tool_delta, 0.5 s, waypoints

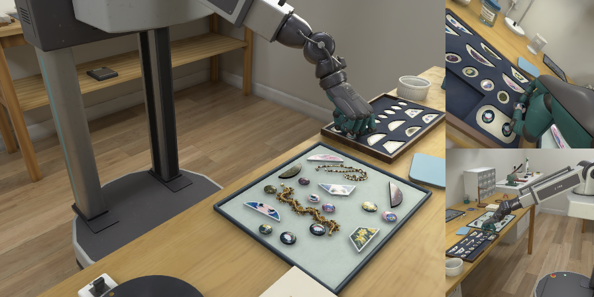R 319 471 805, 2 100 -2, 68 -3 -73, 1, tips 18 32 104, 18 63 105, 7 33 70, -8 29 64, -18 31 56. Base. Camera 1234, 0 53 85, 100 0 0

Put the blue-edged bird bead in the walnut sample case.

R500500500500500500506t500497499i499505501m500500501r500500501l501500501 B500500500
